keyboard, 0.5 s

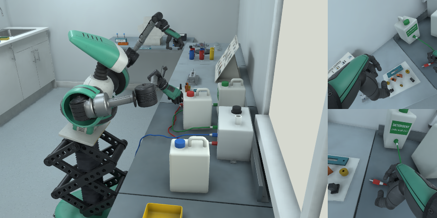R 60 712 1674, 13 90 43, 90 7 -42, 19, tips 17 23 106, 17 70 107, 7 43 74, -10 41 66, -22 39 60. L 57 451 1856, 1 100 0, -99 0 16, 18, tips 17 -24 106, 17 -70 108, 6 -43 74, -10 -40 66, -21 -39 59. Base. Camera 1600, -1 41 91, 100 2 0

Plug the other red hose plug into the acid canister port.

R> d9 f14 w7 q3 l1
